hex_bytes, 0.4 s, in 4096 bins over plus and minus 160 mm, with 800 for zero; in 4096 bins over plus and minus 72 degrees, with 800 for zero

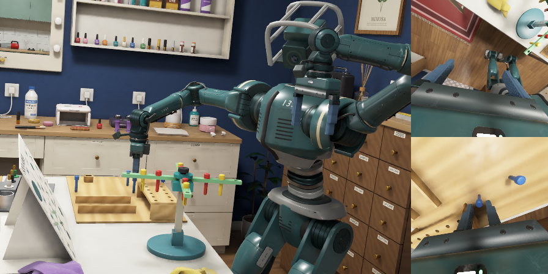R -212 517 2000, -1 100 -1, -4 1 100, 28. L 284 185 1352, 0 100 0, -54 0 84, 110. Base. Camera 603, 2 17 98, 100 -10 0

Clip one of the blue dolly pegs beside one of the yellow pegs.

8057FA89F800800800BDD800800800800800800000800800800
